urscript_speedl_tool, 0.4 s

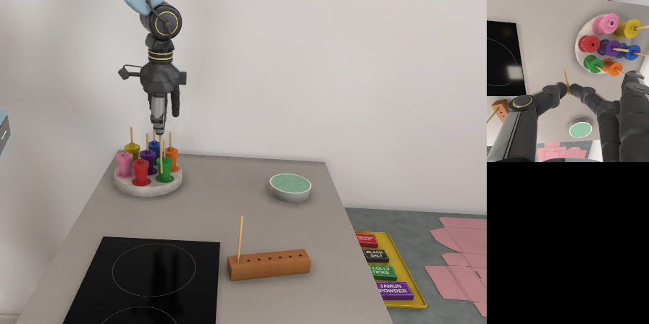R -191 431 1107, -3 100 9, -3 -9 100, 1, tips 0 -13 175, 30 102 174, 0 12 177, -30 95 175. Camera 687, 3 43 90, 100 -7 0

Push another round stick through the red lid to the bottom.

speedl(in_tool([0.131, 0.154, -0.005, -0.02, 0.00, 0.03]), a=5)
rq_move(255)
set_thumb([0.000, 0.000, 0.000])
set_index([0.000, 0.000, 0.000])
set_middle([0.000, 0.000, 0.000])
set_ring([0.000, 0.000, 0.000])
